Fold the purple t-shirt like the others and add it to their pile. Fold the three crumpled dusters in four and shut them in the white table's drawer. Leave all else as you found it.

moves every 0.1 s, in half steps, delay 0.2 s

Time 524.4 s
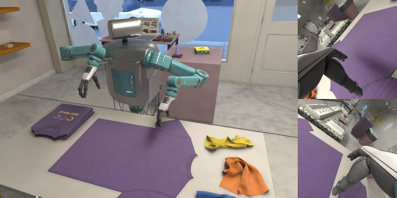C529 R418626512500600500449500414096t515488623i521606624m504606625e372591576 L515671505500600500551500586096t515512623i521394624m504394625e579640575

hold
B497500501
B488499505
B476497510
B464495515
B454494518
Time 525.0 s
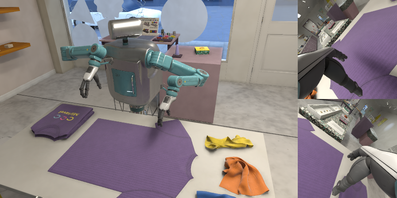C529 R421626515500600500450500413096t515488623i521606624m504606625e375591580 L519672510500600500550500586096t515512623i521394624m504394625e582640581

B447494521
B442493524
B439492525
B438492525
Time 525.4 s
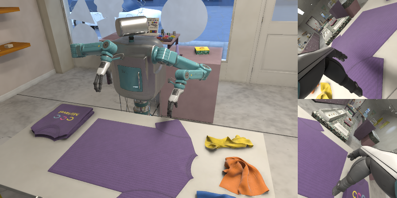C529 R436626532500600500455500411096t515488623i521606624m504606625e384591590 L534671532500600500545500589096t515512623i521394624m504394625e590640601

B440493525
B445493523
B451494520
B459495517
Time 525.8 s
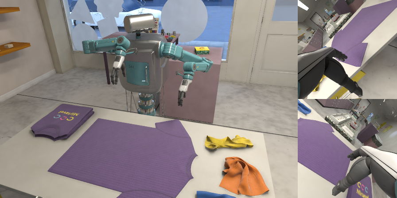C529 R456626558500600500463500407096t515488623i521606624m504606625e400591614 L554671566500600500537500593096t515512623i521394624m504394625e605640645

B469496513
B481498508
B492499503
hold
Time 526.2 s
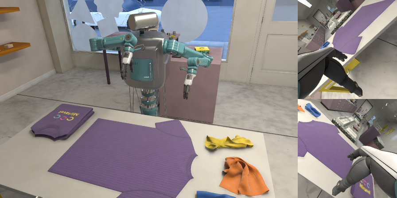C529 R465626571500600500467500406096t515488623i521606624m504606625e407590625 L562671584500600500534500594096t515512623i521394624m504394625e610640664

hold
hold
hold
hold
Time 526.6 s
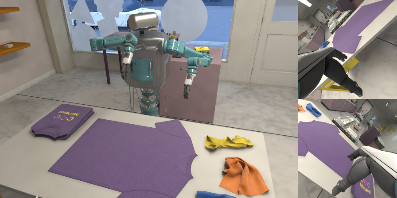C529 R464626571500600500467500406096t515488623i521606624m504606625e407591625 L561671583500600500534500594096t515512623i521394624m504394625e610640664

hold
R480520493t500502501i500498501m500498500 L492504488t500498501i500502501m500502500
R460540487t500504501m500499500 L487506476t500496501i500503501
R449550482t500515504i500491503m500495501 L483508467t500485504i500510503m500505501
R449548484t500502501i500497501m500496500 L483508467t500498501i500503501m500504500
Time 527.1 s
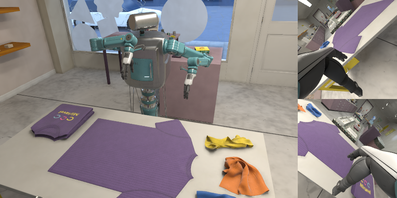C529 R463627571500600500467500406096t515488623i521605624m504606625e405591625 L561672583500600500534500594096t515512623i521395624m504394625e610640663

R453546484t500504500i500495500m500496500 L483508469t500496500i500504500m500505500
R453546484t500499499i500496499m500495499 L485508469t500501499i500503499m500506500
R451548484i500498499 L483510469i500507499
R451548484t500504500i500497500m500493500 L483508469t500496500m500506500
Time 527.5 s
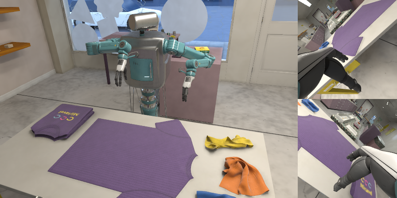C529 R452638567500600500467500406090t515495625i521599626m504601626e397598627 L558673576500600500533500594090t515505625i521401626m504399625e612637654

R451548484t500508500i500495500e469522515 L483508469t500492500i500501499
R453548484t500505499i500492500m500492500 L483508469t500496500i500504500m500506500
R451548484t500491498i500496500m500495500 L485508469t500509498i500505500m500505500
R451548484i500496500m500493500 L483508469i500507500m500507500
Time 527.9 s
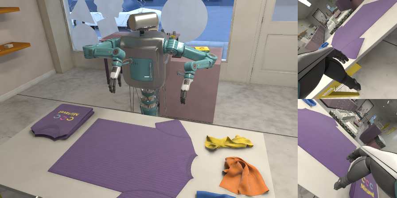C529 R441649563500600500467500406076t515502625i521593626m504594625e389605631 L553675568500600500533500594076t516498626i521408625m504406626e612632642

R451546484i500495500m500495500 L483508469
R453548484i500493500m500493500 L483508469i500505500m500507500e500448452
R451548484i500496500 L483508469i500505500e496438448
R453546484i500494500m500495500 L483508469i500505500m500505500e490414440
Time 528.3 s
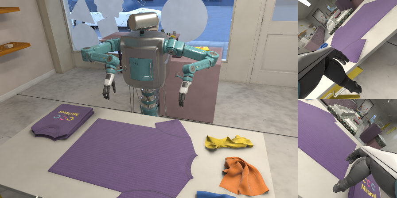C529 R430660560500600500467500406080t515492624i521586626m504586625e384611634 L550677562500600500533500594079t515508624i521415625m504414626e612624632

R453548484m500495500 L485508467498498500500i500505500m500505500e476382429
R457548484i500495500m500495500 L485514469i500505500m500505500e464384429
R462548489i500495500m500495500 L485518467i500505500m500505500
R470548489t500510502m500498500 L483524465t500487502i500505499m500503499
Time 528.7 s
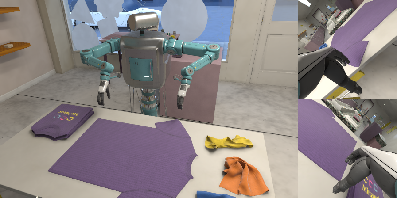C529 R421668557500600500467500406074t515491624i521580626m504581625e381615636 L547679556501600500533500594074t515508624i521420626m504419626e610608622

R476546489t500522503i500489498m500496499 L481526465t500496501i500502500m500502500
R478548491t500506500i500499500m500499500 L483528465t500492500
R478548491t500504499e502518502 L483530465t500492499
R478548489t500502498e504516500 L483530465
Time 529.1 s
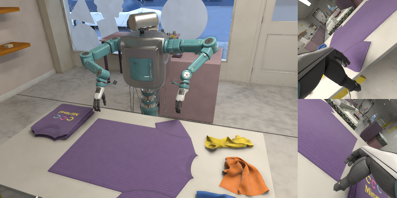C529 R414679555500600500467500406060t515500626i521574625m504576625e381620638 L543684549501600500533500595062t515501625i521426625m504424625e600596609

R478546489t500507499 L483530465t500490500
R480542491t500510500 L485526467t500488500
R488528496t500504500i500498500m500499500 L491516480t500493500i500504499m500502499
Rt501517499i500489498m500494499 Lt501482498i500512498m500507498
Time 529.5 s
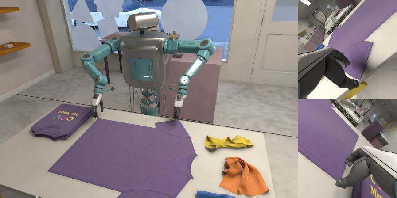C529 R409690552500600500467500406052t515508624i521575626m504576625e382626638 L539691540500600500533500594052t515492625i521425626m504424626e590597598

R500500500t500502500i500501500m499500500 Lt500498500i500499500m499500500
Rt500501500i500502500m500501500 Lt500494499i500499500m499500500
R498500500500498500500t499499500i500506501 L500500500t499503500i500492501m500496501
R500500500
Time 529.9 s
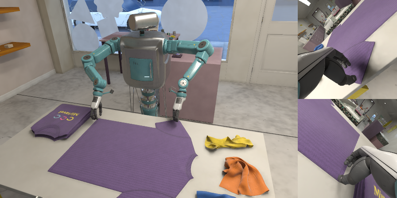C529 R408692552500600500467500406039t516518624i521571625m504573625e382626638 L538692539500600500533500594036t516479624i521430625m504427625e590598597

R500504498 L500506500
R500512496498500500500t500501500i500501500 L502514502i500499500
R498520494 L502518502498500502500e500512498
R498520494496500500500 L500518502496500502500e500514498
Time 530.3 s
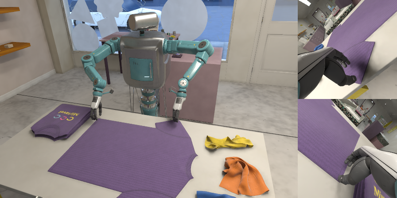C529 R408693551500600500468500405042t515518624i521575626m504575625e382627638 L538693539500600500533500595041t515481624i521425625m504425625e590599597

R498516496 L500518502e496508496
R498514498 L500514500e490504492
R500512500 L500512500e492502494
R500512500 L500512500e496506496
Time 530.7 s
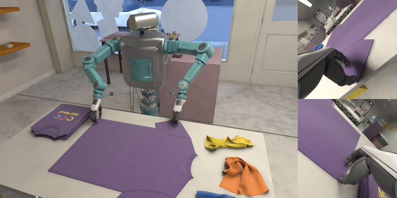C529 R407697550500600498468498405042t515518624i521575626m504575625e383629638 L538697539499600498533502594042t515481624i521425625m504425625e589600596

R500506498 L500506500e494498496
L500504500e494498496
hold
Rm500501501 Lt500501501
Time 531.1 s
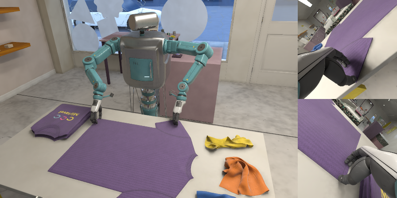C529 R407698550500600498468498405042t515518624i521575626m504575625e384630638 L538699539499600498533502594042t515481624i521424625m504425625e588601595

R500504500
Rt501504499i500497499m500499500 Lt500496500i500502500m500501500
Rt501513498i500491499m500496499 Lt501485498i500509499m500505499
Rt502521495i500486497m500494498 Lt502476494i500515497m500509498
Rt501519496i500487498m500493499 Lt502479494i500514497m500509498
